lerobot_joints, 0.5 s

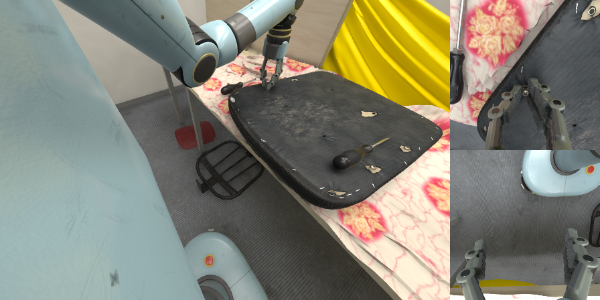R joints -24 0 133 0 -106 0, 217 -242 744, 0 0 -100, 0 100 0, 104. L joints 37 22 69 19 -105 -164, 546 425 818, 0 0 -100, 41 -91 0, 9. Torso joints 434. Camera 116 63 1104, 35 52 -78, 83 -55 0
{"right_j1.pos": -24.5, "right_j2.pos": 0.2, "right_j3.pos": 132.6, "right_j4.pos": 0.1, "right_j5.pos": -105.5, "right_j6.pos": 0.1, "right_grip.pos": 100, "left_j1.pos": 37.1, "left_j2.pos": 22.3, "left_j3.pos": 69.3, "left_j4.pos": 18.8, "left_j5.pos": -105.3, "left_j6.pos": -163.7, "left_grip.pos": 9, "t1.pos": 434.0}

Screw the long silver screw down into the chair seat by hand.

{"right_j1.pos": -24.4, "right_j2.pos": 0.1, "right_j3.pos": 132.6, "right_j4.pos": 0.1, "right_j5.pos": -105.5, "right_j6.pos": 0.1, "right_grip.pos": 100, "left_j1.pos": 36.9, "left_j2.pos": 22.3, "left_j3.pos": 69.5, "left_j4.pos": 19.1, "left_j5.pos": -105.2, "left_j6.pos": -148.2, "left_grip.pos": 18, "t1.pos": 434.0}
